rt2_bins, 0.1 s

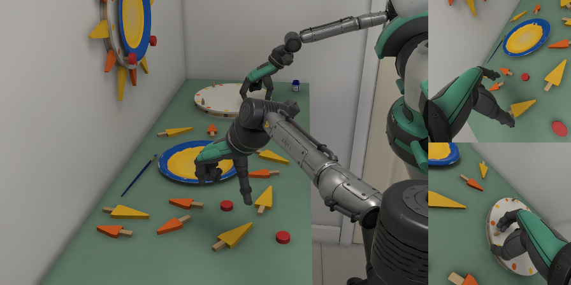R 465 -482 45, 0 0 -100, 100 9 0, 40, tips 15 22 124, 23 79 123, 6 75 125, -10 40 61, -21 40 55. L 464 142 114, 0 -1 -100, -83 56 0, 96, tips 15 12 123, 24 -105 125, 6 -107 125, -10 -41 66, -21 -39 60. Base. Camera 331 878 603, 18 -87 -46, -98 -19 -3

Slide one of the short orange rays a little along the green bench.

0 128 128 128 128 128 128 165 128 128 128 128 128 128 128 128 128 128 128 128 128 128 128 128 128 128 128 128 128 0 128 128 128 128 128 128 128 128 128 128 128 128 128 128 128 128 128 128
